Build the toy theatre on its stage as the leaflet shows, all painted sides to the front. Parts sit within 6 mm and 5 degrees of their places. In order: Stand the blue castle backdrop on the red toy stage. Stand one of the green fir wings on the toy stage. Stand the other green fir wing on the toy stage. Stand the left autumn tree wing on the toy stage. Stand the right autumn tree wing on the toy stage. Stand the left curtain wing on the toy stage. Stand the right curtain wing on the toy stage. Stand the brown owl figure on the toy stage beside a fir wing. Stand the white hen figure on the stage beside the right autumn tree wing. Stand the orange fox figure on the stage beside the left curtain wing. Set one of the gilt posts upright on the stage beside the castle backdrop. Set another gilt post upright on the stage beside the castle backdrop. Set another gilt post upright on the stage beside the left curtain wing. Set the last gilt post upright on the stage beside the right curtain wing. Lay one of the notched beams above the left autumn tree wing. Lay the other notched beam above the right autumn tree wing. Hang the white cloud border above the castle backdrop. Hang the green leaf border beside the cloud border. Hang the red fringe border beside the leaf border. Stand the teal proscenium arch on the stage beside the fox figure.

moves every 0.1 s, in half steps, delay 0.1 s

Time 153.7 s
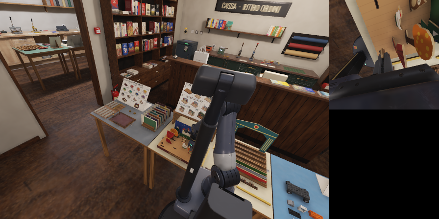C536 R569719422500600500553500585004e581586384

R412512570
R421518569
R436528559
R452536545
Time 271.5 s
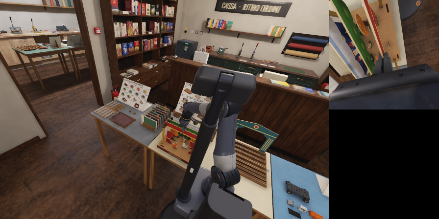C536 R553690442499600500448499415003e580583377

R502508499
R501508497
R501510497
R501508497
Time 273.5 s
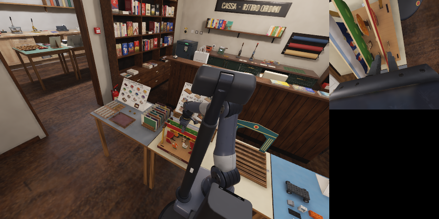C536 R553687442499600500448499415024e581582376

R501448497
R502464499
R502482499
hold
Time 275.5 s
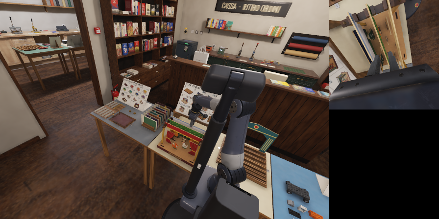C536 R573676448499600500445499417024e596580375

R599490512
R606490512
R608492511
R608492511
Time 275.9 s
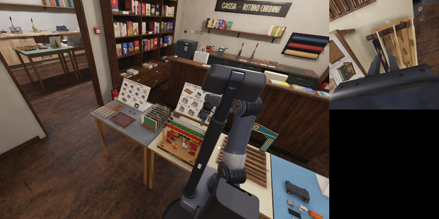C536 R592675451498600500445499417024e600579374

R608490513
R608490513
R606490512499498498500
R606490512
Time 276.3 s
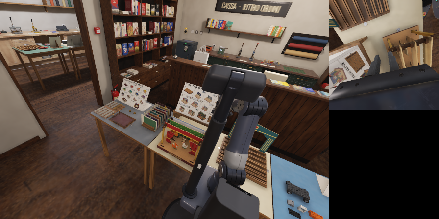C536 R616673454498600500445499416024e607580376

R608492511
R608492511502498499500
R605492510
R606490512
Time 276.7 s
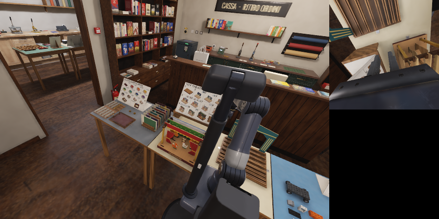C536 R639671457498600501446500416024e614582381

R606492512
R605492510
R605492510
R606492512
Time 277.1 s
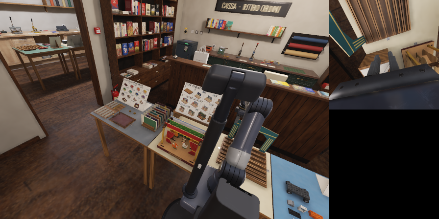C536 R663669460499600501446500416024e624587386

R606492512
R604494513499498498500
R606494512
R606498512
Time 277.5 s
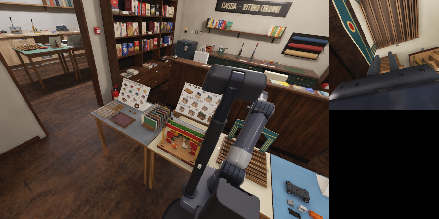C536 R686668463499600500447500415024e637595394

R605502510502500499500
R599510512
R591518513
R566530510
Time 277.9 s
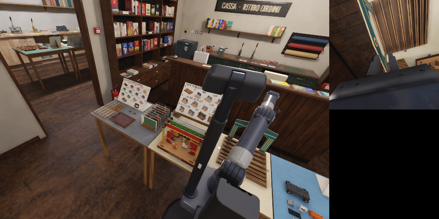C536 R709669466499600501448500415024e652611401

R536536505
R512520502
hold
R499498498
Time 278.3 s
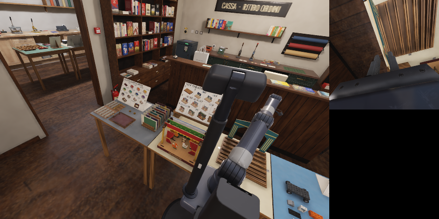C536 R716675467499600501448500415024e659623405

hold
R499502498
R496520495
R493538492
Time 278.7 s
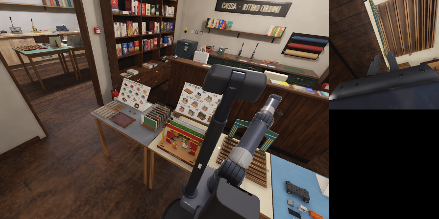C536 R716676467499600501448501415024e659623405

R493542492
R496536495
R499528498
R499520498
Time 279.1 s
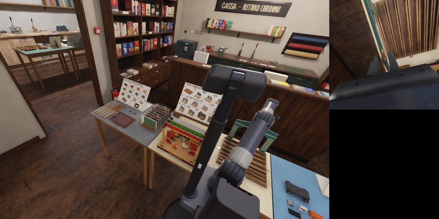C536 R715685467499600501447500415024e658620404

R499510498
hold
hold
R499498498500500500476
hold
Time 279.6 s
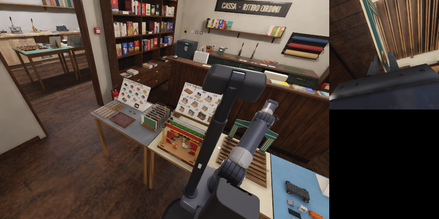C536 R715687467499600501447501415024e658621404

hold
hold
hold
hold
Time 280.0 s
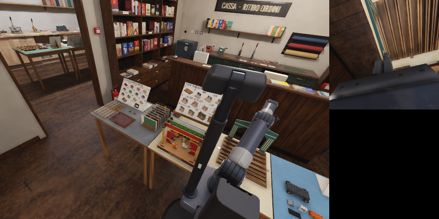C536 R715687467499600501447500415004e658621404

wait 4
R497498497
hold
hold
hold
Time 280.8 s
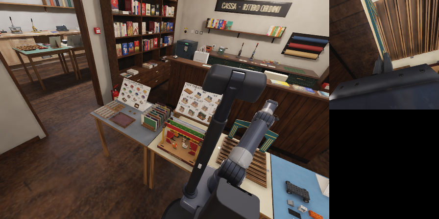C536 R715687466499600501447501415004e658620404

R499484498
R499468496
R494448496
R488432492
R467422481
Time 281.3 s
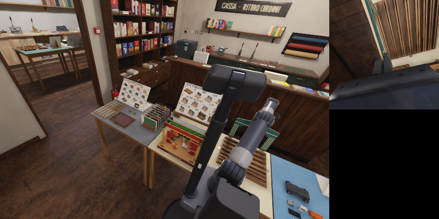C536 R714681466499600501448501415004e657619403

R446418472
R430422463
R424428461
R422434460
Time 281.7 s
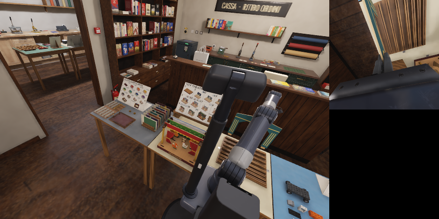C536 R704664461500600501447501415004e648604396

R419438459
R417438458
R417440458
R415440459
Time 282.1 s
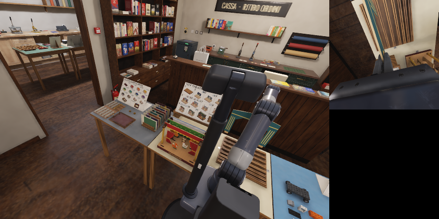C536 R687650452500600501447501415004e635590385

R416444462
R413446466
R411446466
R408446468
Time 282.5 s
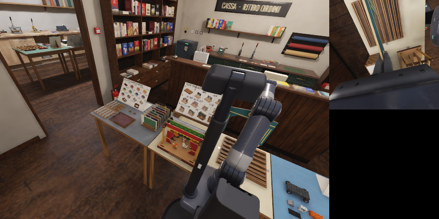C536 R665637443500600501447501415004e618579370

R408450470
R408452470
R406454469
R405460467
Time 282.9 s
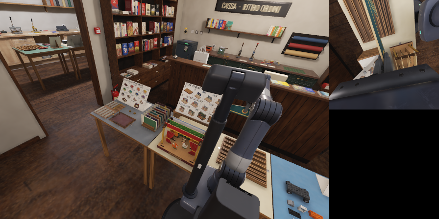C536 R648627437500600501448501415004e611576361

R402464466
R402472464
R402480466
R402486464
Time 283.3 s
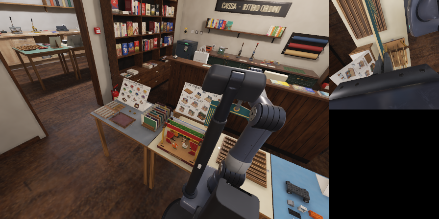C536 R626620429500600501448501415004e604575349

R399492463
R399500463
R400506464
R399518469
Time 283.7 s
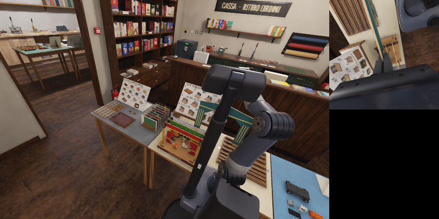C536 R604618421500600501448500415004e604575338

R405532477
R411550488
R417562496
R420572504
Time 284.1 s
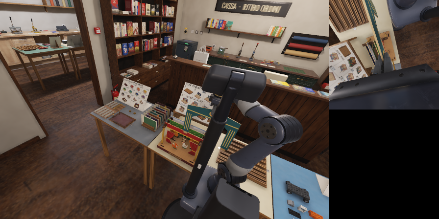C536 R583625415500600501448500415004e607576335

R424576509
R426580514
R429580517
R432582523
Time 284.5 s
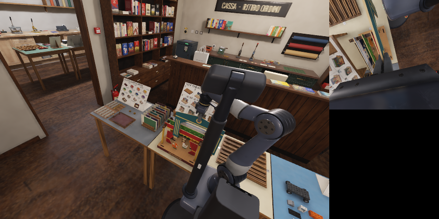C536 R566642417499600500447500415004e606575342

R436582530
R442586534
R449586535
R459582533
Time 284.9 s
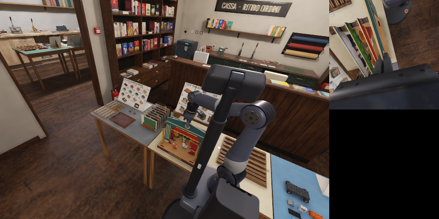C536 R552660422499600500447499415004e598576356

R471578531
R487558520
R497536508
R501516502
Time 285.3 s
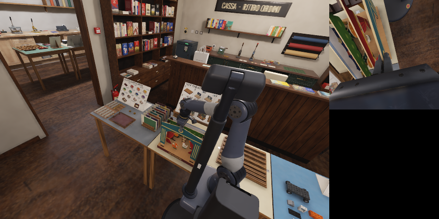C536 R545676428499600500447499415004e589579367

hold
hold
hold
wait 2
R503500501
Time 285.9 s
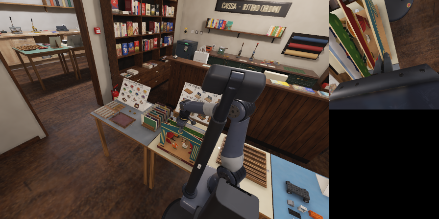C536 R545678429499600500447499415004e589579368

hold
hold
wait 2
R504500499
R504504499
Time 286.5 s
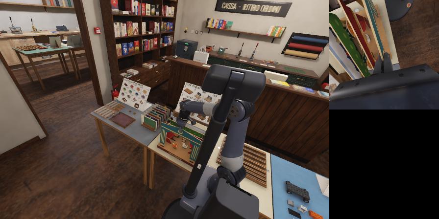C536 R545679429499600500447499415004e589579368

R504508499
R502508499
R502508499
R502508499
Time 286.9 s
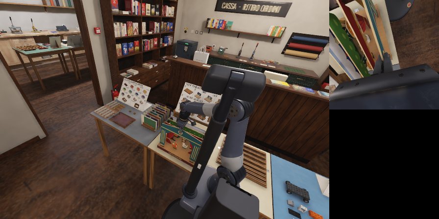C536 R545681429499600500447499415004e588579369

R502508499
R501508497
R501510497
R502510499
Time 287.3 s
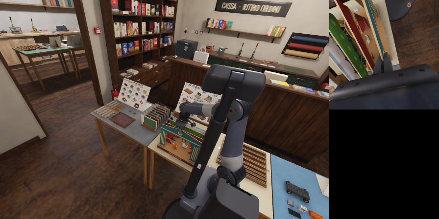C536 R545683429499600500447500415004e588580370

R504508499
R504506499
R502508499
R502508499
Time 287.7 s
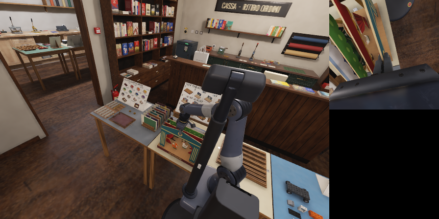C536 R546685429499600500447499415004e587580371

R501508497
R501506497
hold
R502498499
hold
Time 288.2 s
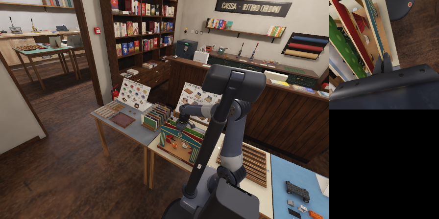C536 R545686429499600500447500415004e587580371

hold
hold
hold
hold
R502500499500500500512
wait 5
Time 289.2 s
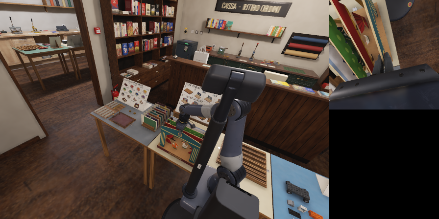C536 R545686429499600500447499415010e587580372

hold
R501486497
R501472497
R502456499
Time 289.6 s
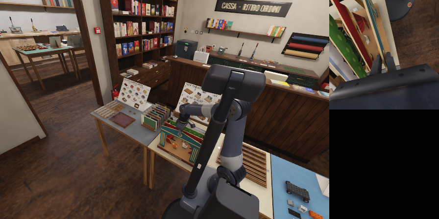C536 R545684429499600500447499415016e587580371

R502444499500500500535
R496430491
R490414480
R482412464
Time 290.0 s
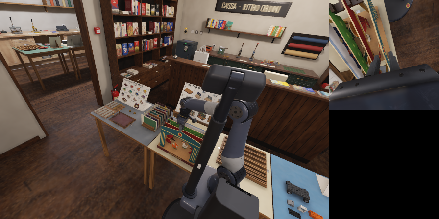C536 R545671428499600500447499415031e590578366

R472422451
R471440449
R477456458
R488476475
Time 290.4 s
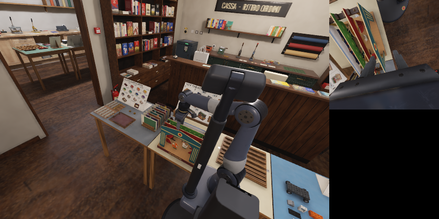C536 R539655418499600500447500415051e594576357

R496492491
hold
hold
hold
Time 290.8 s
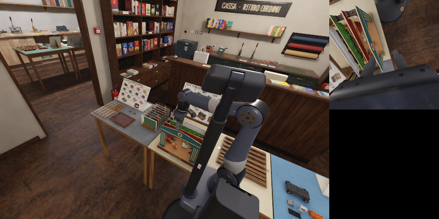C536 R538653416499600500447499415051e595576356

hold
hold
hold
hold
